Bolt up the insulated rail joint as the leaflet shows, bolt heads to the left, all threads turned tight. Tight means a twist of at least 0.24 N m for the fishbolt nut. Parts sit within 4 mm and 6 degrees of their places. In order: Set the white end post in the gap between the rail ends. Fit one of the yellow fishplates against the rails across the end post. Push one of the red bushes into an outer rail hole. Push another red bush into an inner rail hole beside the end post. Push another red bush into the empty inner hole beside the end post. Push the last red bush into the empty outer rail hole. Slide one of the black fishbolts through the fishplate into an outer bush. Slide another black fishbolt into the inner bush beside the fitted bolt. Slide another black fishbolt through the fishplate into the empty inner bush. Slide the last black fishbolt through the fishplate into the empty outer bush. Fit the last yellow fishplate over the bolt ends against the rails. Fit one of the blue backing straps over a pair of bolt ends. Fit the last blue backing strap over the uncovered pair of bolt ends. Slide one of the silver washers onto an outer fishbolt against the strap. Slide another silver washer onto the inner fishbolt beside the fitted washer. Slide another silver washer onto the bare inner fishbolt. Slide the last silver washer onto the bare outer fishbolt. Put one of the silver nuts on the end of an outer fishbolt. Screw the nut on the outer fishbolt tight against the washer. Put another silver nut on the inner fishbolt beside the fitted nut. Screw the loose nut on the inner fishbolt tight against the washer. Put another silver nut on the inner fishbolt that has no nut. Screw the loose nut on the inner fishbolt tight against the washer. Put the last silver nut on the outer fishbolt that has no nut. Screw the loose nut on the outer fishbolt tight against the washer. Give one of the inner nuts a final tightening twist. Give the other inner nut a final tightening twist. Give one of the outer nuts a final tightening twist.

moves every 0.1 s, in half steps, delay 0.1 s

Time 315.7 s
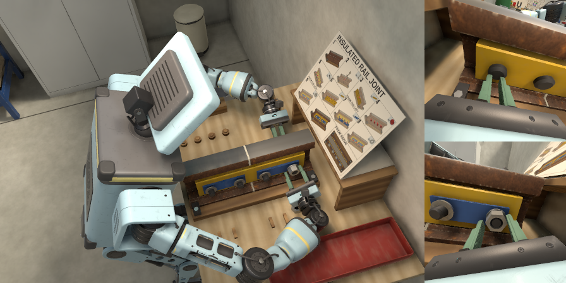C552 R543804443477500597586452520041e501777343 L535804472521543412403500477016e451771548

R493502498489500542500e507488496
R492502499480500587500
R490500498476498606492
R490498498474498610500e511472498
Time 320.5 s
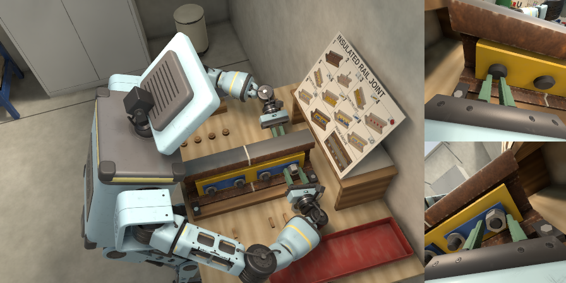C552 R542804443477501597595522523049e503772343 L535804472521543412403500477016e451771548

R504500499526500393500
R504504499525500401480
R504500499517500437500
R502500499504500483500e503498500
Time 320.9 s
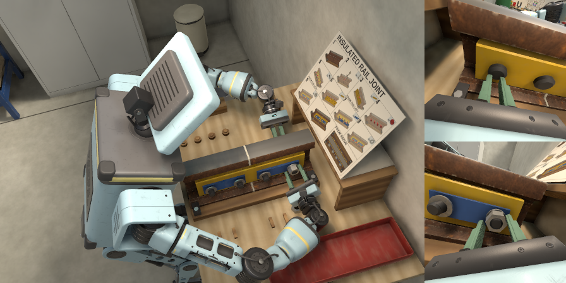C552 R543804444477500597583447519040e501777343 L535804472521543412403500477016e451771548

R493502498489498542500
R492502497479498588500
R492500497474498607492e510474496
R492498497474498610500e511470498
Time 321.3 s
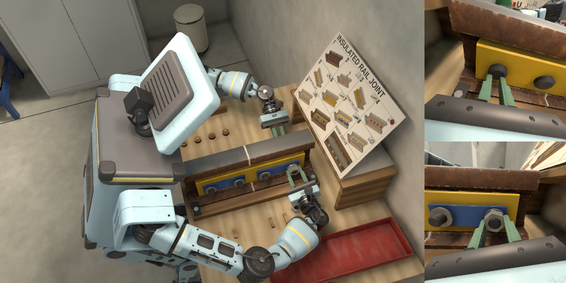C552 R543804443477500597597494523036e502774343 L535804472521543412403500477016e451771548

R493496498474498610500e510472499
R493494498473498612500
R496494498473500612500
R497492500474500610500e510472505
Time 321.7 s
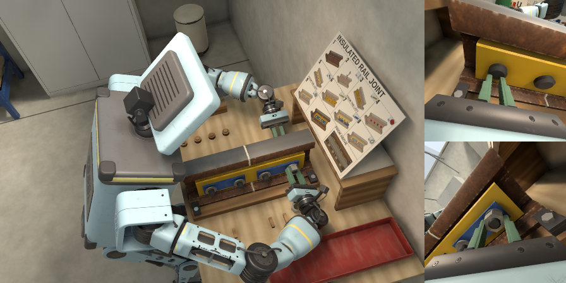C552 R542804443477501597576563518035e504770343 L535804472521543412403500477016e451771548

R500492500476500609500e511470509
R502494499476500600500e511474509
R502496499486500563500
R502498499496502522500
